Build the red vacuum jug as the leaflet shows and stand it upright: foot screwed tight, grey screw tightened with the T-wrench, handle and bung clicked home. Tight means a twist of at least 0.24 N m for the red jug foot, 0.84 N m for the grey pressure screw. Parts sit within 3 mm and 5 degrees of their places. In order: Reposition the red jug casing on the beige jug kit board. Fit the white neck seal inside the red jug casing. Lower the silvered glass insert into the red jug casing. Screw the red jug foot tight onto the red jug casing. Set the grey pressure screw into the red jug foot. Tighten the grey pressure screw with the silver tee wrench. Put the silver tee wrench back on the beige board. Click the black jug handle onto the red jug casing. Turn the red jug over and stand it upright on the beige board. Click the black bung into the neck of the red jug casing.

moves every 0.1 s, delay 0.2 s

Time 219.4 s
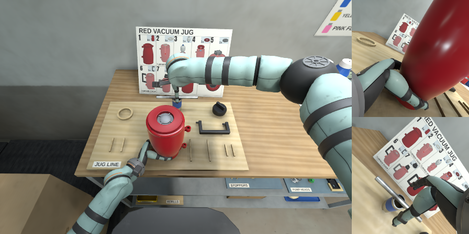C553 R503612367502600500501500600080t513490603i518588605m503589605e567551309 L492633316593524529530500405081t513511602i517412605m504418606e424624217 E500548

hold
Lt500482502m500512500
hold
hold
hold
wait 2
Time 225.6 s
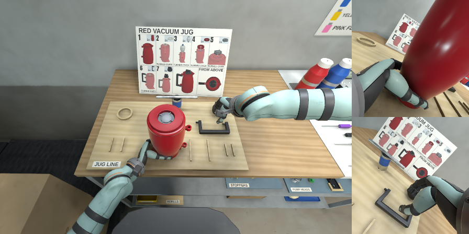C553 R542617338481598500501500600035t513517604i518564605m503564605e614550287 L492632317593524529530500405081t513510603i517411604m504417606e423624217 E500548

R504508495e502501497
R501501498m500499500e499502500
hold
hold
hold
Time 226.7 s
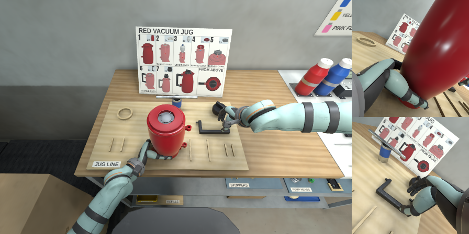C553 R546623335479598500501500600036t513515604i518563605m503563605e618553282 L492633317593524529530500405081t513510603i517411604m504417606e423624217 E500548

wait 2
R498504499
R497510499
R497513499
R497513499
R496512498
R496512498
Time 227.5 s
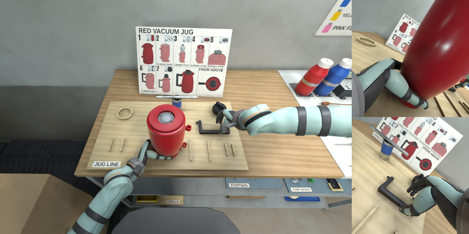C553 R545628335479598500501500600036t513515604i518563605m503563605e617556283 L492633317593524529530500405081t513510603i517411604m504417606e423624217 E500548

R497512499
R497510499
R498505499
Lt499487502i501514504
hold
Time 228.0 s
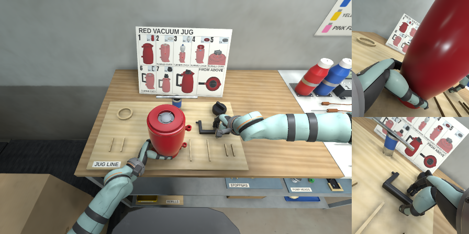C553 R543635335479598500501500600036t513515604i518563605m503563605e615562284 L492633317593524529530500405081t513510603i517411604m504417606e423624217 E500548

hold
Rt500505500i500495500m500495500
hold
Ri500496500m500495500
Rt500504500i500496500m500495500
Ri500496500m500495500
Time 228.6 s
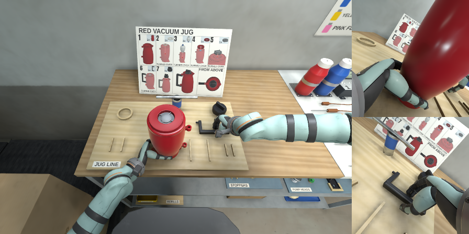C553 R543636335479598500501500600028t513519604i518559605m503559605e615563284 L492633317593524529530500405081t512510603i518410604m504417606e423624217 E500548

Rt500503500i500496500m500495500
Rt500503500i500496500m500495500
Rt500504500i500496500m500495500
Rt500504500i500495500m500495500
Rt500504500i500495500m500495500
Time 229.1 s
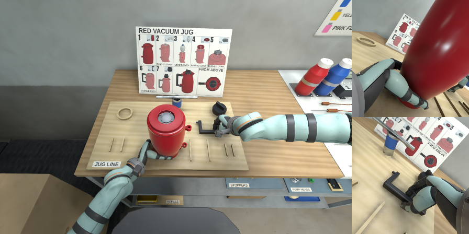C553 R543636335479598500501500600017t513523604i518553605m503552605e615563284 L492633317593524529530500405081t512510603i518410604m504417606e423624217 E500548

Rt500499500i500495500m500499499
Ri500495500m500500499
Rt501513497i499493498m500495498
Rt503526490i499487493m500491496
Rt504534484i499481490m501488495
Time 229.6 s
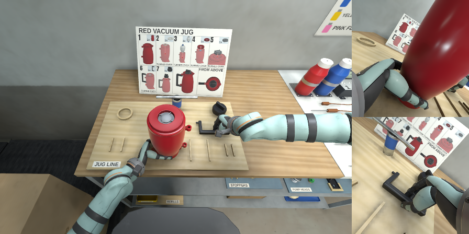C553 R543635335479598500501500600012t513524605i518548606m503549605e615563284 L492633317593524529530500405081t512510603i518410604m504417606e423624217 E500548

Rt504532484i499481490
Rm501488494
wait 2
Lt500481502i501519505m500516500
Lt501462500i500532504m500523498
Lt502455497i500537503m500525497
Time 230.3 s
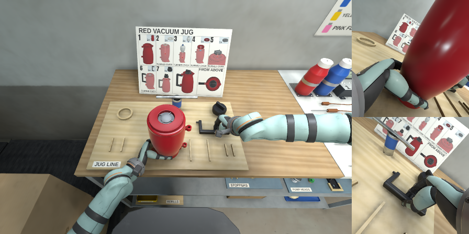C553 R543635335479598500501500600008t513527604i516548605m505548605e615563284 L492633317593524529530500405081t513510603i518410604m504417606e423624217 E500548

Lt502454497i500537503
Li500537503
hold
R500497499t504535481i500477488m499486493
R500488499500499499500t505539476i500474485m499484491
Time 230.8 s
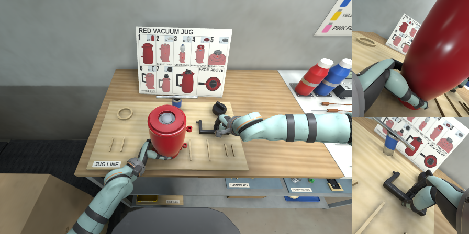C553 R543635335479598500501500600008t513527604i516548605m505548605e615563284 L492633317593524529530500405081t512510603i518412605m504419607e424624217 E500548

R499478498501498499500t505540475i499474484
R498475497504496496500m500483490e501484502
R497476495507493493500e500487502
R495480493509491491500e499491502
R495485492510490490500
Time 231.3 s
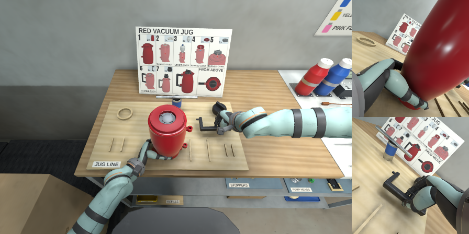C553 R542627334484599503496496600007t513528604i518547605m503548605e616558284 L492633317593524529530500405081t512510603i518412605m504419607e423624217 E500548

R495488492510489489500
R495490492510489489500
R495490492511489490500
R495491492511489490500 Lt504454497i499534502m499522497
R495493492510489489500
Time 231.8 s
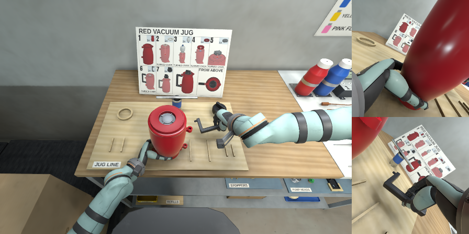C553 R541620331501598521474480594007t513528604i518547605m502547605e615556285 L492633317593524529530500405081t512510603i518413605m504420607e423624218 E500548

R495493492510489489500
R496493492510489490500
R496493492510489490500
R496493492511489489500e497500503
R496493493511489489500e496498504
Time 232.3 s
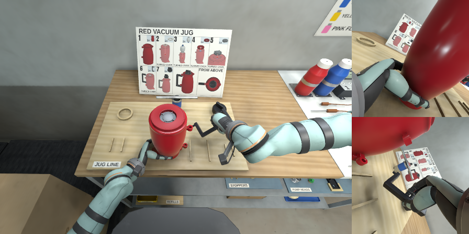C553 R539617328513590541449470581007t513527604i518547605m502547605e614557286 L492633317593524529530500405081t514510603i517413605m504420607e423624218 E500548

R495493496510489490500
R494494498510489490500
R494494500510489489500
R494493500510489489500 Lt501454497
R494493500511489490500
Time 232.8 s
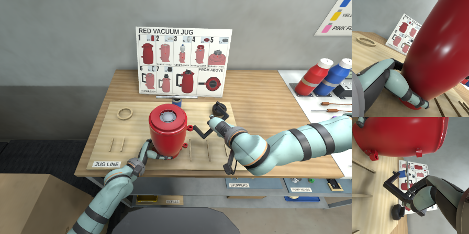C553 R536613327520576562428469561007t513527604i518547605m502547605e613556287 L492633317593524529530500405081t514510603i517413605m504420607e423624217 E500548

R495493499511489490500
R496494499510489489500
R496494499510490489500e496491505
R496493498510489490500 Lt501454497i501534502
R496493497510489490500
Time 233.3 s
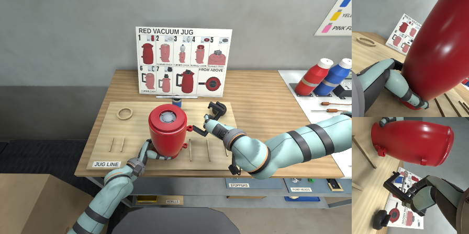C553 R533610328519557580411476538007t513527604i518547605m502547605e612554289 L492633317593524529530500405081t513510603i517413605m504420607e423624217 E500548

R495494497511489490500
R495495496511489489500
R494495492510489489500
R493496488510490490500e495495505
R491497484509491491500
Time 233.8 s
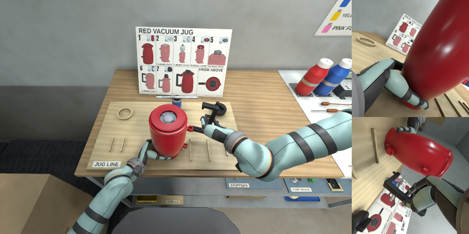C553 R531606327510537592402490515007t513527604i518547605m502547605e610550290 L492633317593524529530500405081t513510603i518413605m504420607e423624218 E500548

R488499482507492493500
R487501481505495495500
R487503481
R492502487501499499500
hold
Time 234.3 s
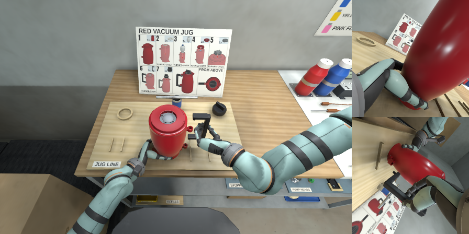C553 R525606318501523597400502500007t513527604i518547605m502547605e607552293 L492633317593524529530500405081t512510603i518413605m504420607e423624218 E500548

hold
hold
hold
R499498499
hold
hold
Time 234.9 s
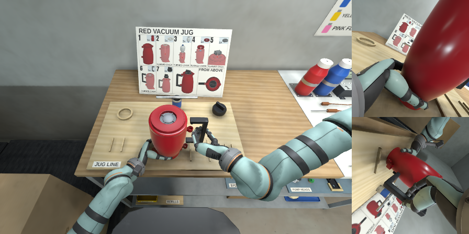C553 R523607316500523597400503500007t513527604i518547605m502547605e605555294 L492633317593524529530500405081t512510603i518413605m504420607e423624218 E500548

hold
R499502498501500501500
R499505496
R499506495502500501500e497509501
R499505496502500501500e496509501 Lt503454497i500533502
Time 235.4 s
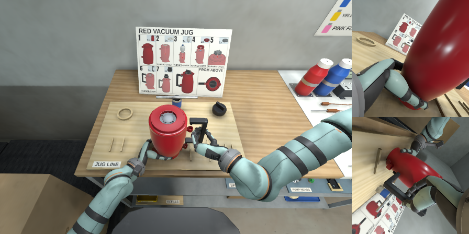C553 R523608315500522597400502500007t513527604i518547605m502547605e605556294 L492633317593524529530500405081t512510603i518413605m504420607e423624218 E500548

R499503497501500501500e498506500
Rt504540475i498474485m502482489
hold
hold
hold
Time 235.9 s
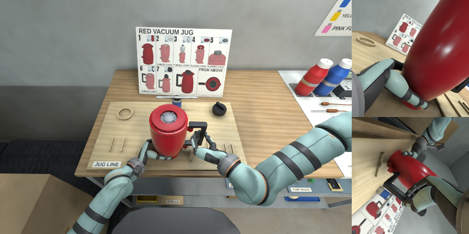C553 R523610314500520598400500500007t512527604i518547605m503547605e604560294 L492633317593524529530500405081t513510603i518413605m504420607e423624218 E500548

hold
hold
R500499500500500502500
R500499500501500504500
R500499500501501503500
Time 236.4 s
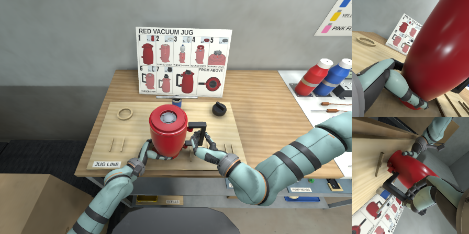C553 R523610314500520598400500500007t512527604i518547605m504547605e604560294 L492633317593524529530500405081t513510603i518413605m504420607e423624218 E500548

hold
R499499499
hold
Lt504454497i499532502
hold
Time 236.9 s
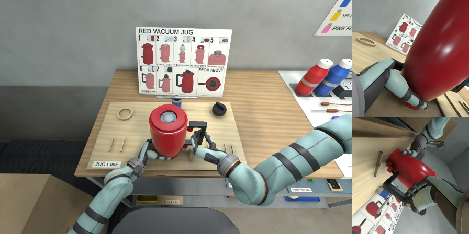C553 R523610315500520598400496500007t512527604i518547605m504547605e604562294 L492633317593524529530500405080t512510603i518414605m504420607e423624218 E500548

hold
hold
hold
hold
hold
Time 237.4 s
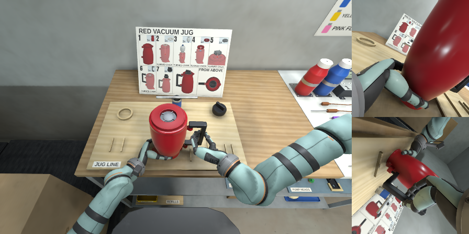C553 R523610315500520598400496500007t512527604i518547605m504547605e604562294 L492633317593524529530500405080t514510603i517413605m504420607e423624218 E500548

R500497500499499501500
R501496502497499501500
hold
R500498500t506540475i498475485
hold
hold
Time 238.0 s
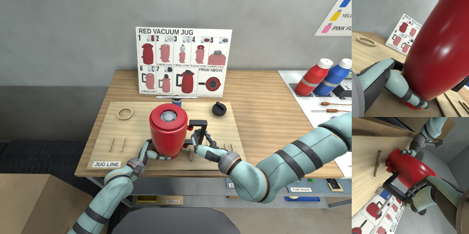C553 R523610316499522597400496500007t512527604i518547605m504547605e605559294 L492633317593524529530500405080t514510603i517414605m504420607e423624218 E500548

hold
hold
hold
R499501499500499500500
R499503499500498500500
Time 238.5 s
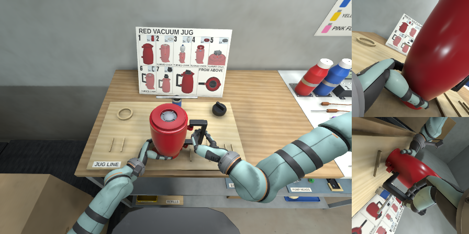C553 R523610316499522597400496500007t512527604i518547605m504547605e605559294 L492633317593524529530500405080t514510603i517414605m504420607e423624218 E500548

R500503499
R500503499 Lt501454497i501531502
hold
hold
hold
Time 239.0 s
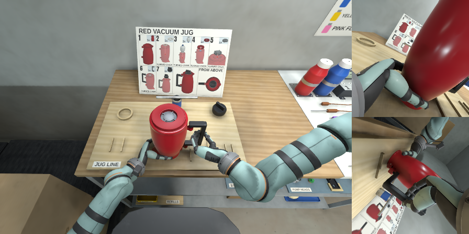C553 R523612316497522597400495498007t512527604i518547605m504547605e605560294 L492633317593524529530500405081t513510603i518414605m504420607e423624218 E500548

hold
hold
hold
hold
R500500498500501500500
R500502498500502500500
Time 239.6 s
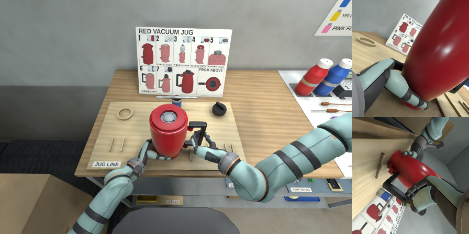C553 R523612316497522597400496498007t512527604i518547605m504547605e605560294 L492633317593524529530500405081t512510603i518414605m504420607e423624218 E500548

R499503498
R499501498500501500500
R499500499
R499501499
hold
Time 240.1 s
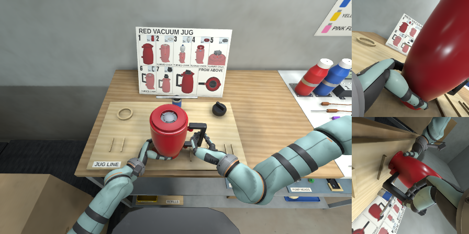C553 R523613315499523597400495500007t512527604i518547605m504547605e604563293 L492633317593524529530500405081t512510603i518414605m504420607e423624218 E500548

Lt504453497
hold
Rt507540475i498476486m501482488
hold
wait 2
Lt505453497i499530502
